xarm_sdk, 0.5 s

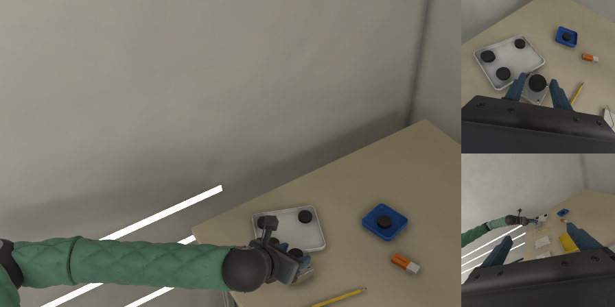R 783 -125 287, 21 96 -16, 93 -25 -26, 110. L 791 414 72, 76 14 -63, 18 -98 0, 49. Camera 268 -136 1102, 42 60 -68, 77 -64 -9
right.set_servo_cartesian([783.4, -125.1, 287.3, -121.3, -72.1, 17.5])
right.set_gripper_position(850)
left.set_servo_cartesian([790.9, 413.6, 72.4, 180.0, -50.9, 10.5])
left.set_gripper_position(377)

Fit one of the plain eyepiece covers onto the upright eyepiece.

right.set_servo_cartesian([783.2, -125.2, 287.7, -121.2, -72.1, 17.4])
left.set_servo_cartesian([788.7, 413.7, 82.1, 179.9, -50.9, 10.6])
left.set_gripper_position(433)
